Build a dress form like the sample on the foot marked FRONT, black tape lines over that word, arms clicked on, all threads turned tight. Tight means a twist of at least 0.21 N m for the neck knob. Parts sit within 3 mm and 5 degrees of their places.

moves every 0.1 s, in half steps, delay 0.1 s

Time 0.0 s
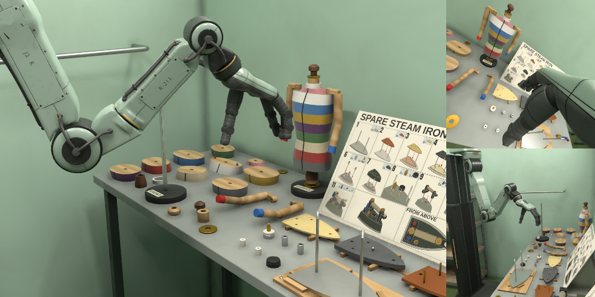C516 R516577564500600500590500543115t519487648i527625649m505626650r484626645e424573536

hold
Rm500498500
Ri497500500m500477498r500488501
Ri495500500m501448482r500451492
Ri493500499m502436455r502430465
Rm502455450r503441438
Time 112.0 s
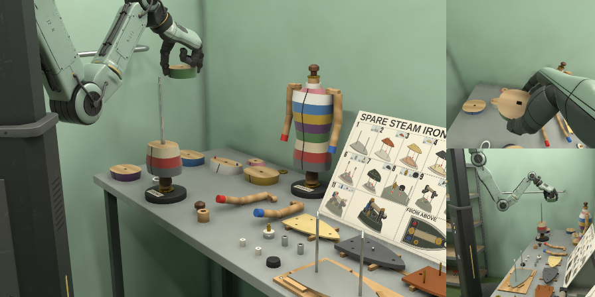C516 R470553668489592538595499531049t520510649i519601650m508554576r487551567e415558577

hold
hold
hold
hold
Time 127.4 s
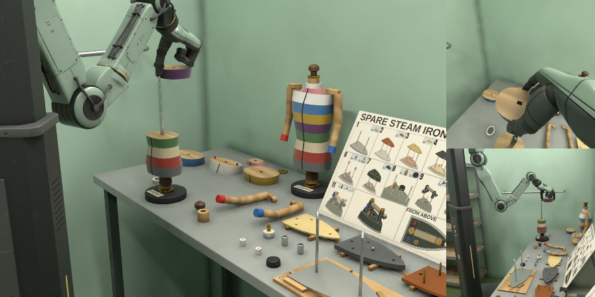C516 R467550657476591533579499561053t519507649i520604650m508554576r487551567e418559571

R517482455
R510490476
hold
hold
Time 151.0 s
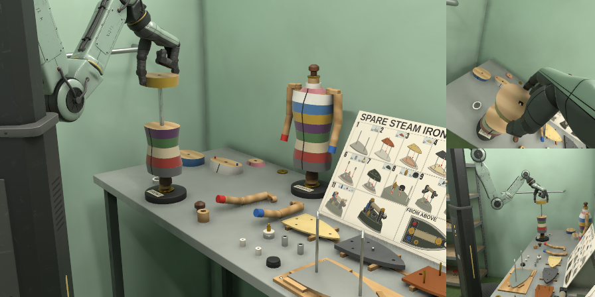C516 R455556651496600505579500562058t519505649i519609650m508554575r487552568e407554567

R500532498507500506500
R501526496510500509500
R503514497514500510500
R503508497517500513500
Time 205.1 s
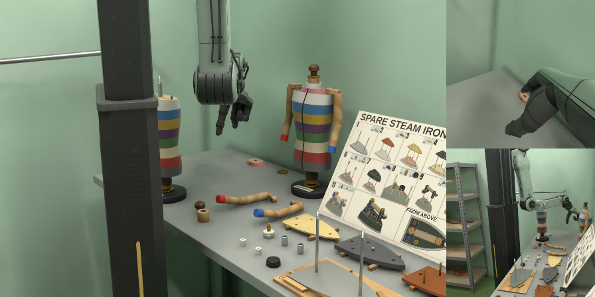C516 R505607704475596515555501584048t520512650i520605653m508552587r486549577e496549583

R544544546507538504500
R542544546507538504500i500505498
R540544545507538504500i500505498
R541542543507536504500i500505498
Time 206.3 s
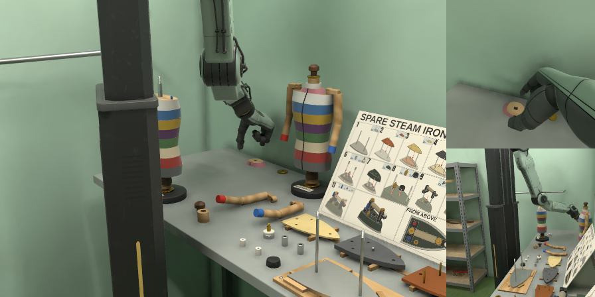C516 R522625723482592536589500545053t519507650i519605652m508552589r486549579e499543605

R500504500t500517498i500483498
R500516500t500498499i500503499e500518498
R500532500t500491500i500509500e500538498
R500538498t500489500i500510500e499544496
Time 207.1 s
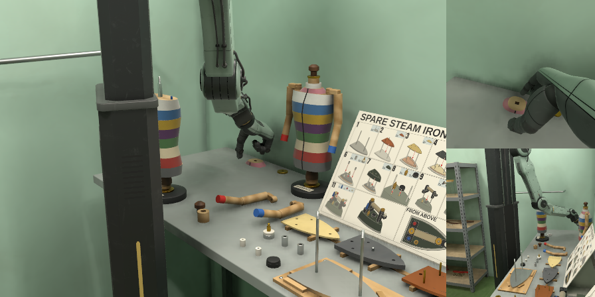C516 R522633723482592536589500545050t519509649i519604650m508552589r486549580e499552605

Rt500490500i500509500
Ri500506500
hold
hold
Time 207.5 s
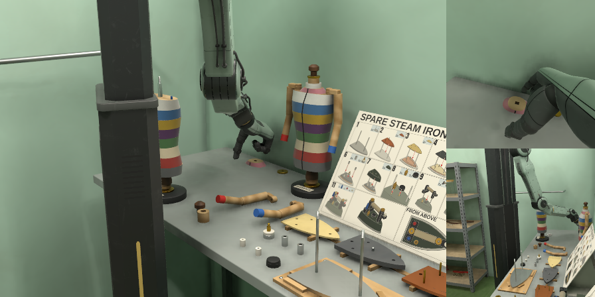C516 R522633723482592536589500545068t519497649i519615650m508552589r486549580e499552605

hold
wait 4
R497510503
R494520507502500500500
R495526505
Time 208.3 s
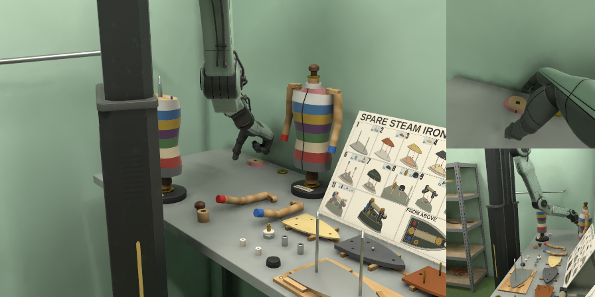C516 R522636723482591536589500545068t519497649i519615650m508552589r486549580e499551607

R497526503
R498520501
R498516500
hold
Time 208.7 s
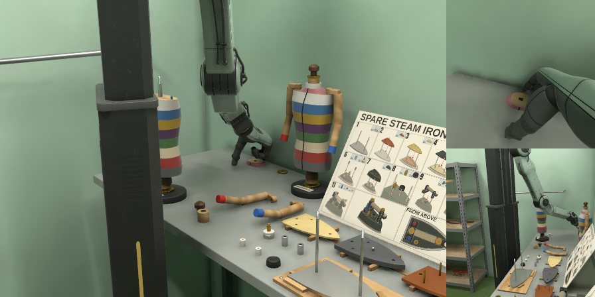C516 R521641724482591537589500546068t519497649i519615650m508552589r486549580e499549610

R500502500
hold
Rt500504500i500498500
Rt500505500i500496500
Rt500505500
Rt500505500i500496500
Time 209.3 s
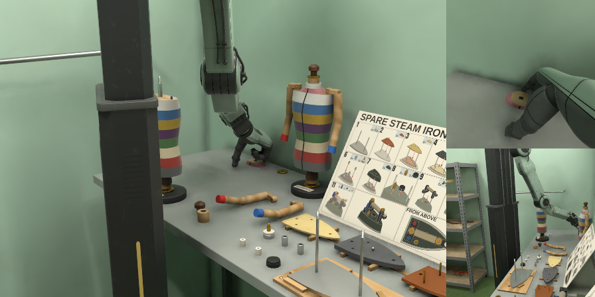C516 R521641724482591537589500545062t520501649i519612650m508552589r486549580e499549610

Rt500505500i500496500
Rt500505500
Rt500505500i500496500
Rt500504500i500496500
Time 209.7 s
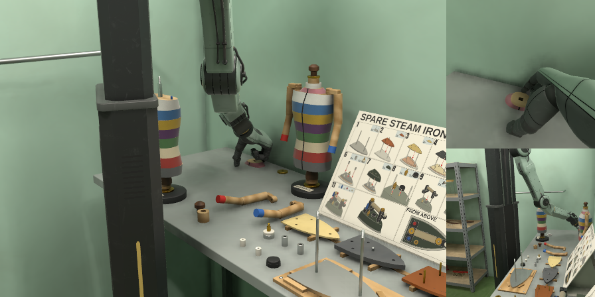C516 R521641724482591537589500545054t520507649i520608650m508552589r486549580e499549610

Rt500504500i500496500
Rt500504500i500496500
Rt500504500i500496500
Rt500504500i500496500
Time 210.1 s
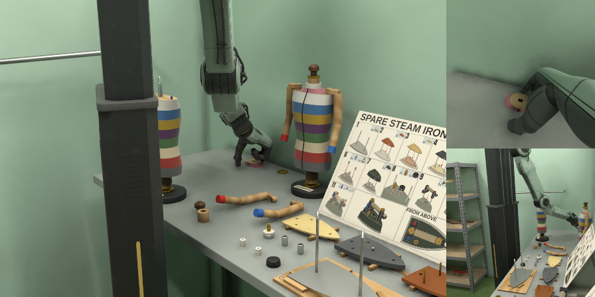C516 R521641724482591537589500545047t520512649i520603650m508552589r486549580e499549610

Rt500504500i500496500
Rt500504500i500496500
Rt500504500i500496500
Rt500504500i500495500
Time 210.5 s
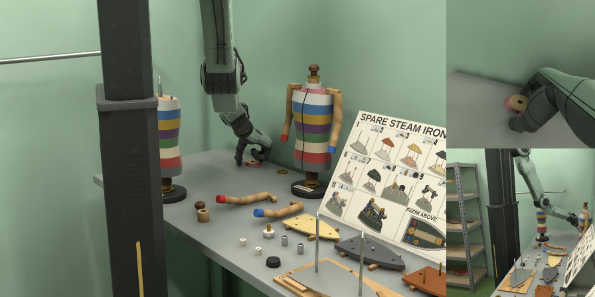C516 R521641724482591537589500545040t520516649i520598650m508552589r486549580e499549610

Rt500504500i500495500
Rt500504500i500495500
Ri500495500
Rt500503500i500494500
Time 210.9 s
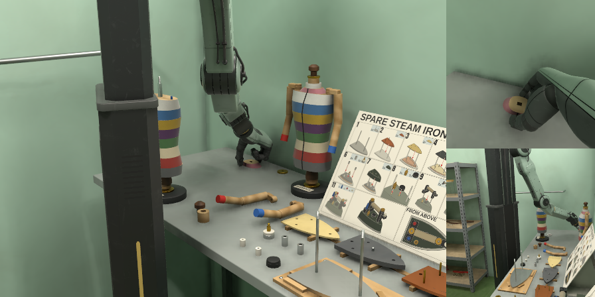C516 R521641724482591537589500545032t520521649i520592650m508552589r486549580e499549610

Rt500503500i500494500
Rt500504500i500494500
Rt500504500i500494500
Rt500502499i500497499
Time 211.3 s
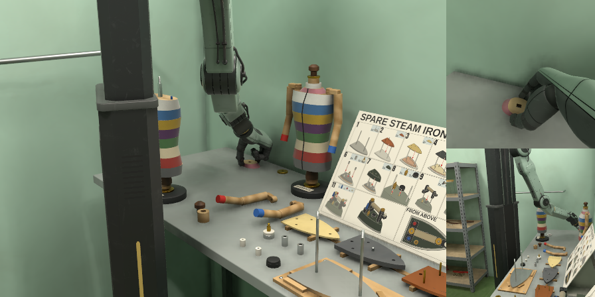C516 R521641724482591537589500545027t520524649i520586651m508552589r486549580e499549610

Rt500506499i500492498m500500498r500500498
Rt501511498i502488497m500500496r500500496
Rt501513498i502488498
Rt501514498i502488498m500500496r500500497
Rm500500496r500500497
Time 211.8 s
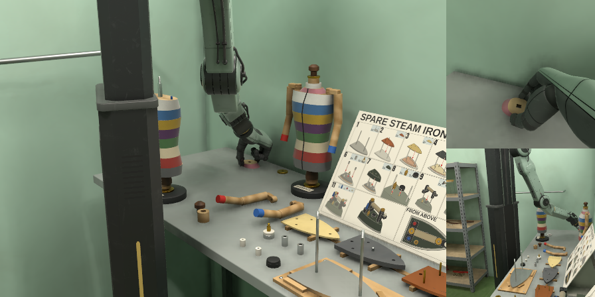C516 R521641724482591537589500545025t520524648i520585650m508552585r486549576e499549610

Rm500500496r500500497
Rm500500496r500501497
R502484500m500500496r500501497
R502454499
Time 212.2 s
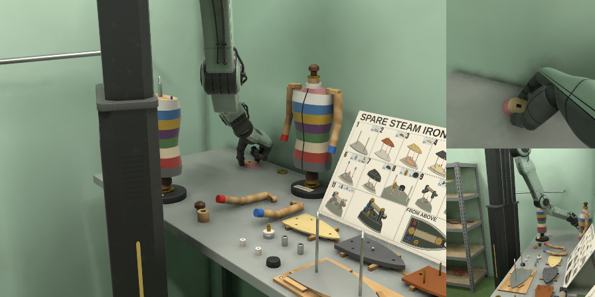C516 R521640724482591537589500545025t520525649i520585650m508552580r486550572e499550610

R501434494m500501497r500501497
R504426484
R510422478
R514420470502498500500m500501499r500501498
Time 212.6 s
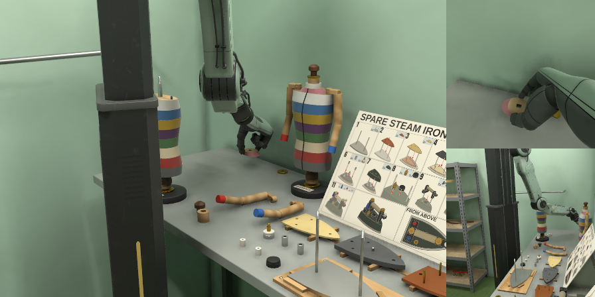C516 R522626722482591537589500545025t520525649i520585650m508553577r486551569e498554599

R518418461502496500500
R522414454502494500500
R524410452502492500500
R527406451501490502500
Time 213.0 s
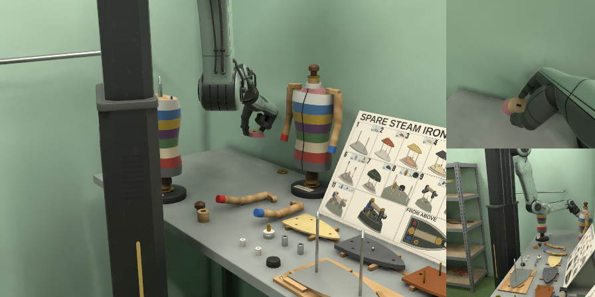C516 R527604712480590538587499549026t520525649i520585650m508554576r486551567e498557587

R526404453501488502500
R528406455500488500500
R528406453500490500500
R529406451500492500500
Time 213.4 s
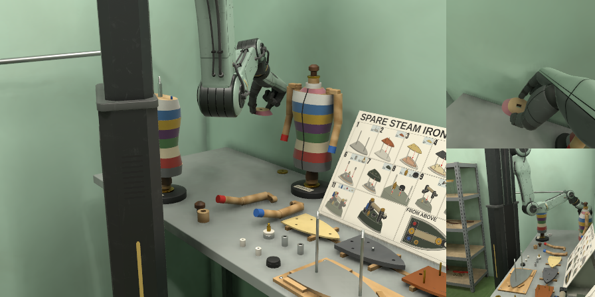C516 R532583701477590537583498556026t520525649i520585650m508554576r486551567e498558580

R531406450500494500500
R531406450
R531408450
R531410450
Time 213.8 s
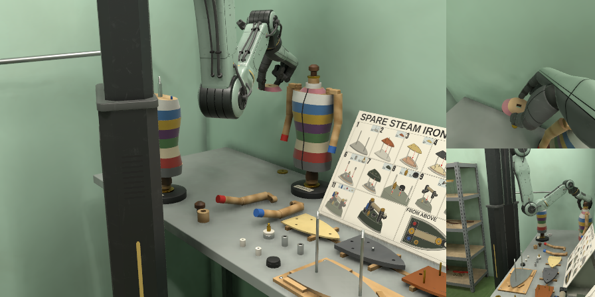C516 R539562690476590537581498558026t520525649i520585650m508554576r486551567e500558580

R531412452
R528420455
R524434463
R517452473
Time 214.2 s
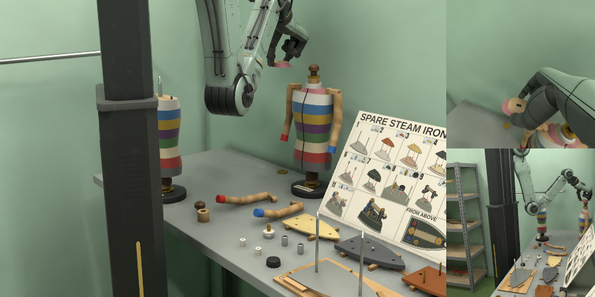C516 R544544680476590537581498558026t520525649i520585650m508554576r486551567e505557585

R509476488
hold
hold
R500500500
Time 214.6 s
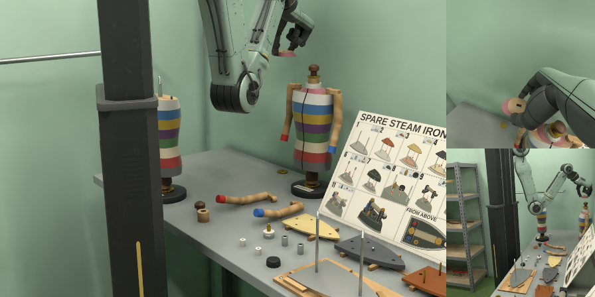C516 R545541678476590537581498558026t520525649i520585650m508554576r486551567e506556587

B499500500
B494500499
B487500498
B479500497
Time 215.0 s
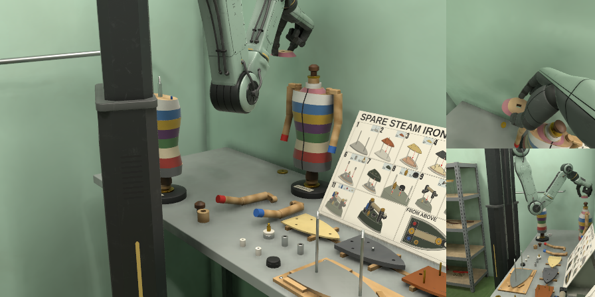C516 R543542677476590537582499558026t520525649i520585650m508554576r486551567e504556587

B472500496
B465500494
B459500493
B453500492
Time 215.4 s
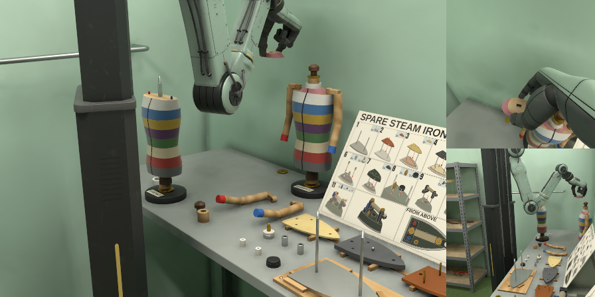C516 R532541674476590537582498557026t520525649i520585650m508554576r486551567e489556583

B449500492
B445501491
B441501490
B439501492
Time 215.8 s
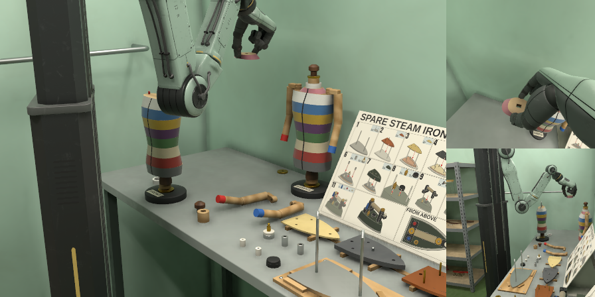C516 R509541666477590538584498554026t520525649i520585650m508554576r486551567e466556578

B438500492
B439500492
B439501490
B441501490
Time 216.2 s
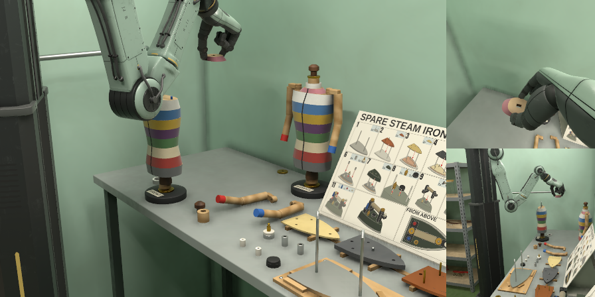C516 R488541661478590538585498552026t520525649i520585650m508554576r486551567e440556572

B443500492
B447500493
B452500492
B457500493
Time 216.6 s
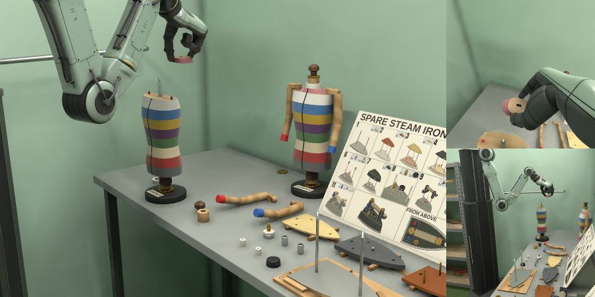C516 R464541655480590539587498550026t520525649i520585650m508554576r486551567e417556568

B463500494
B469500495
B477500496
B484500497
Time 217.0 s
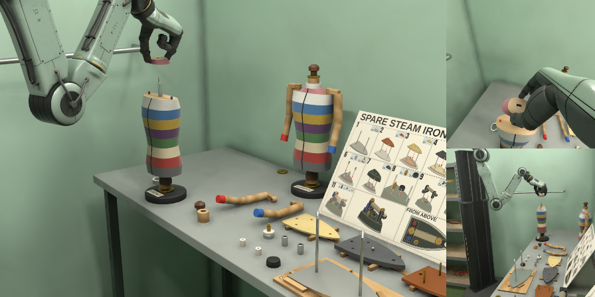C516 R452541652480590539587498549026t520525649i520585650m508554576r486551567e403556566

B491500499
hold
hold
hold
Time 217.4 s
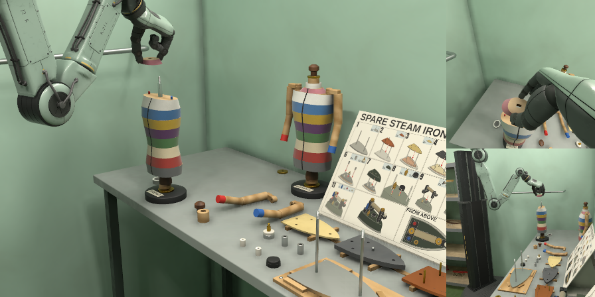C516 R450541652480590539588498548026t520525649i520585650m508554576r486551567e401556566

hold
hold
R523512499498500500500
R548524498496498499500
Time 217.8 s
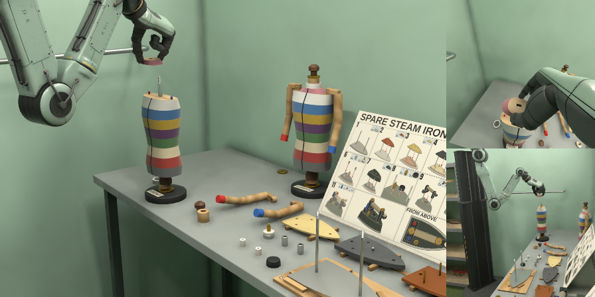C516 R452542652480590538588498548026t520525649i520585650m508554576r486551567e401556566

R554526497
R550524498498498500500
R537520499496498499500
R525514498
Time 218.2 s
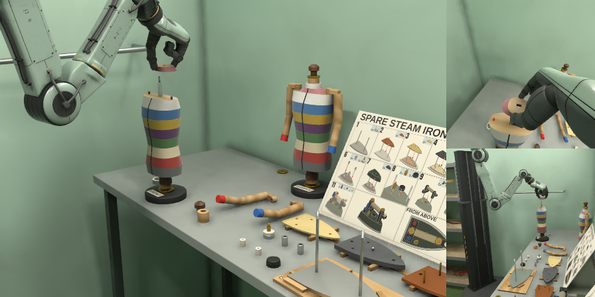C516 R462548651479591536586500550026t520525649i520585650m508554576r486551567e405555567

R513506499
hold
hold
R500500500
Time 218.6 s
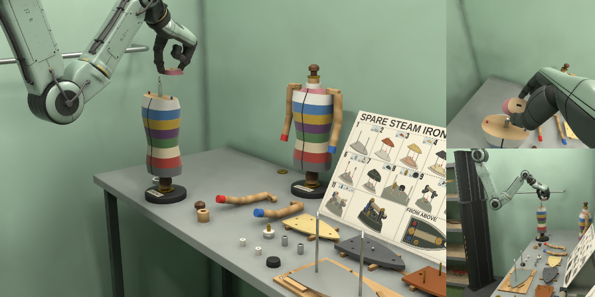C516 R464549651480591535587500550026t520525649i520585650m508554576r486551567e406555567

hold
hold
hold
hold
R500500498
hold
R500500498
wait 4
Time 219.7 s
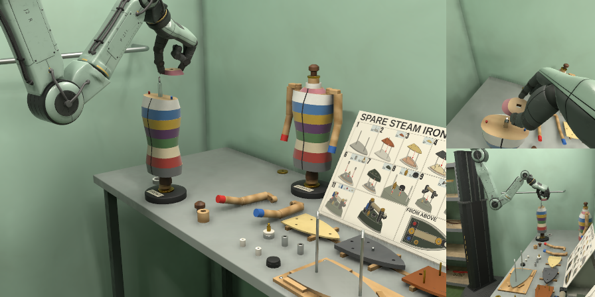C516 R464549651480591535587500550026t520525649i520585650m508554576r486551567e405555567

hold
R478500499500498500500
R455502499
R455504499500498498500
R467504498
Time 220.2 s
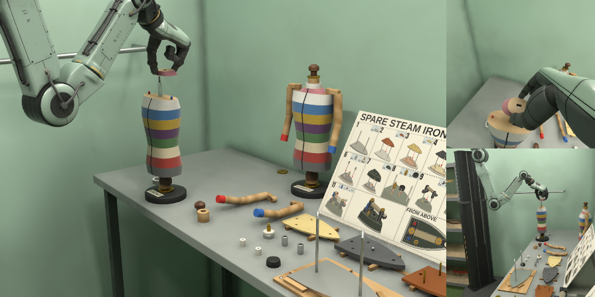C516 R457549651480591535586499551026t520525649i520585650m508554576r486551567e401556564

R484502498500498500500
R498502500
hold
hold
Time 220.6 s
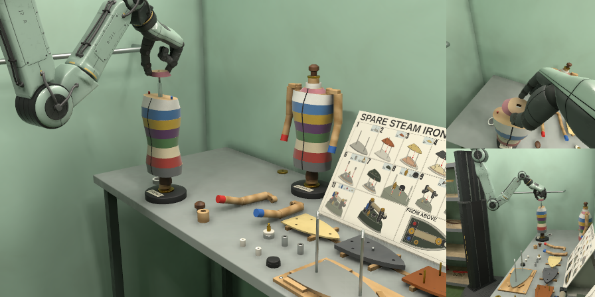C516 R455550651480592535586499552026t520525649i520585650m508554576r486551567e400557563

hold
R498504500
R500508500
R500510500
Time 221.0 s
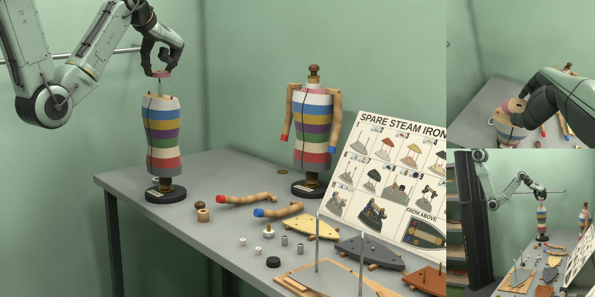C516 R455551651480592535585499552026t520525649i520585650m508554576r486551567e400557563

R500510500
R500510500
R500510500
R500510500
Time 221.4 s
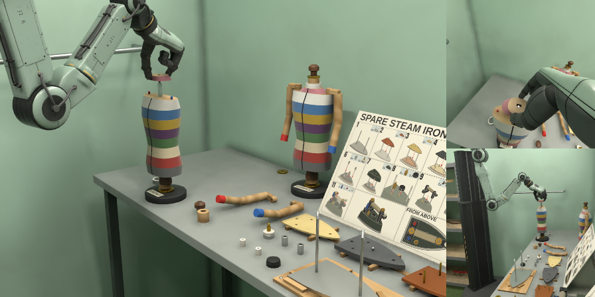C516 R455553651480592535585499552026t520525649i520585650m508554576r486551567e399557562

R500510500
R500510500
R500510500
R500510500
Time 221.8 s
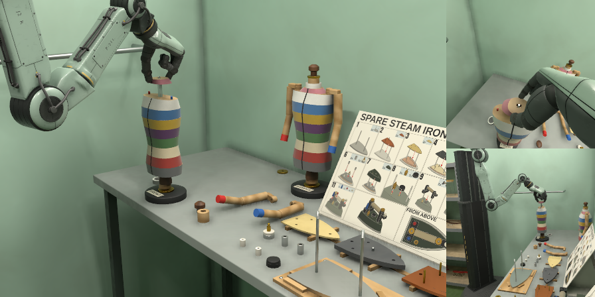C516 R455556651480591535585499552026t520525649i520585650m508554576r486551567e397557560

R500510500
hold
hold
hold
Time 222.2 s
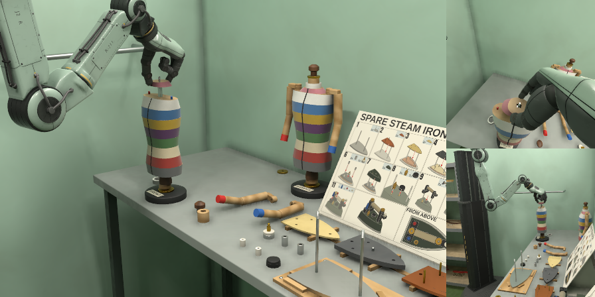C516 R455557651480592535585499552026t520525649i520585650m508554576r486551567e397557560

R500520500500498500500
R500538500500494500500t502513498
R500538498500494500500
R500530498500496500500
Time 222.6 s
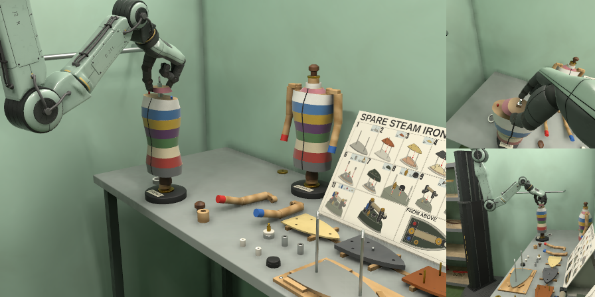C516 R455563651478592534584499555026t521525649i520585650m508554576r486551567e395558557

R500516500
R500504500500498500500t501510498i501491498
Rt500503500i500497500
R500500500t500499500i500501500
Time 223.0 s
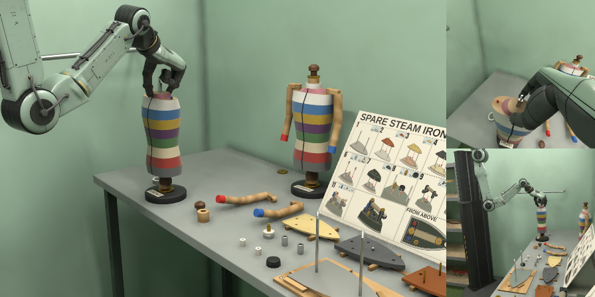C516 R455565651478592534583499556027t521524649i520586650m508554576r486551567e394558557

hold
Rt500499500
Rt500499500i500501500
Rt500497500i500503500
Rt500494500i500508500m500499504r500499504
Rt499493500i500508500m500500507r500499506
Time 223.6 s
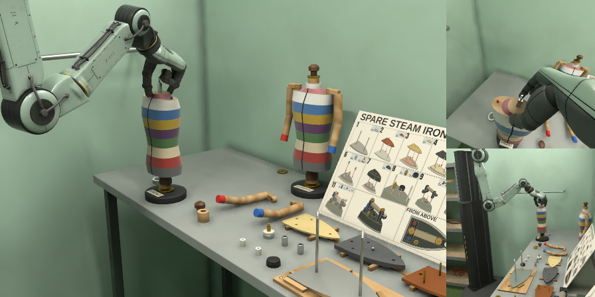C516 R455565651478592534583499556033t521520649i520590650m508554577r486551568e394558557

Rt499496500m500500507r500499506
Rm500500507r500499507
Rm500499506r500499506
Rm500499505r500499505
